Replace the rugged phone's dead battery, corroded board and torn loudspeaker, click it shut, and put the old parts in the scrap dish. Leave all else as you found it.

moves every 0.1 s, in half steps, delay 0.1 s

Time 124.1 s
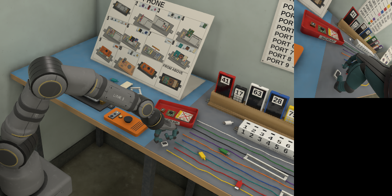C534 R529697470502600501593498536014t514521590i515558592m506536562e444611427

R500500500
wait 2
R500506500t500498500i499501500
R502514499
R502518499500502500500
R500516500
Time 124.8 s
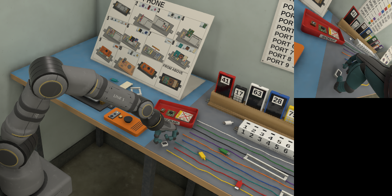C534 R529699470502600501593498536016t514519590i514559592m506536562e445612427

R500510500
hold
hold
hold
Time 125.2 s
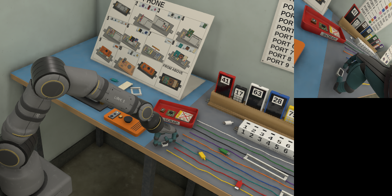C534 R529700470502600501593498536016t514519590i514559592m506536562e445612428

Rt500503500i500497500
Rt501505500i501495500
Ri501495500
Ri501495500
Rt500502500i500495500
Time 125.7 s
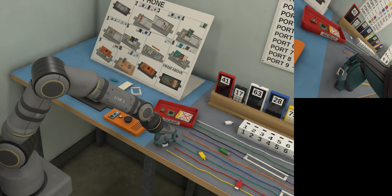C534 R529700470502600501593498536009t514523590i515554592m506536562e445612428

Rt500499500i500499500
Rt500500499i500498498
Rt500502499i501497498m500500497
hold
